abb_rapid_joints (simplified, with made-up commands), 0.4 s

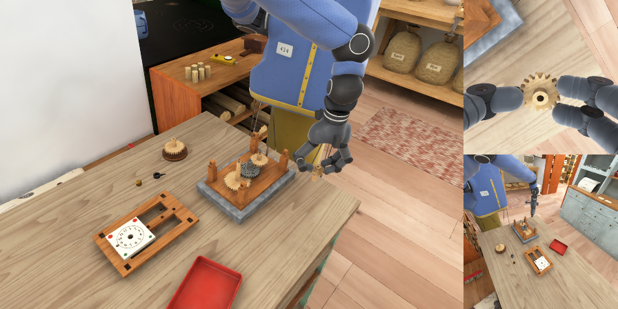R joints 122 -3 -108 111 -60 24 78, 534 227 102, -1 -1 -100, -60 80 0, 28, tips 0 -28 159, 15 24 161, -15 22 161. Torso joints 564. Base. Camera 1211 290 687, -67 -34 -65, -48 87 4
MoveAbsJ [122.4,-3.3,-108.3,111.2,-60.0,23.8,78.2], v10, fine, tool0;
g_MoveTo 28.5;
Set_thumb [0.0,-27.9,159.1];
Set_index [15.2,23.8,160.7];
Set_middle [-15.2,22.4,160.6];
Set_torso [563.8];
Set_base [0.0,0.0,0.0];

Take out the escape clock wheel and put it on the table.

MoveAbsJ [118.6,-4.6,-110.9,111.4,-58.5,18.7,78.7], v150, fine, tool0;
g_MoveTo 14.0;
Set_thumb [0.0,-20.9,156.0];
Set_index [15.2,17.4,157.7];
Set_middle [-15.2,18.7,158.8];
Set_base [0.0,0.1,0.0];
